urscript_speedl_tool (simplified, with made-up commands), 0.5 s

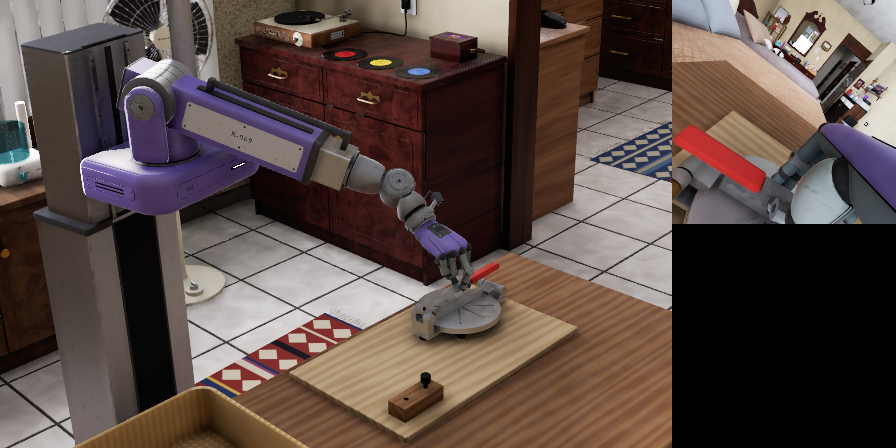R 212 965 1823, 20 97 -15, 62 -24 -75, 10, tips 13 33 122, 22 57 122, 7 58 122, -8 26 68, -17 30 58. Base. Camera 1054, -2 41 91, 100 4 0

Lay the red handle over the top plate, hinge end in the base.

speedl(in_tool([0.002, 0.003, 0.032, 0.34, -0.08, -0.02]), a=5)
rq_move(255)
set_thumb([0.000, 0.000, 0.000])
set_index([0.000, 0.000, 0.000])
set_middle([0.000, 0.000, 0.000])
set_ring([0.000, 0.000, 0.000])
set_little([0.000, 0.000, 0.000])
set_base([0.000, 0.000, 0.000])
